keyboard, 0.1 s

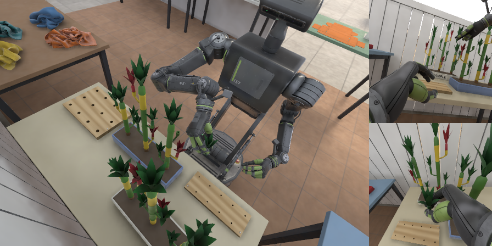R 153 548 313, 45 72 -54, -76 -1 -65, 4, tips 15 36 124, 23 53 125, 6 57 125, -10 42 56, -22 41 51. L 405 798 370, -94 35 4, 24 56 79, 28, tips 14 -25 125, 24 -68 125, 6 -69 125, -10 -41 66, -21 -40 59. Base. Camera 872, 10 79 61, 99 -13 0

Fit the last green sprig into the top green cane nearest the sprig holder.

R> a16 r9 w19 i1 e3 j1 x4
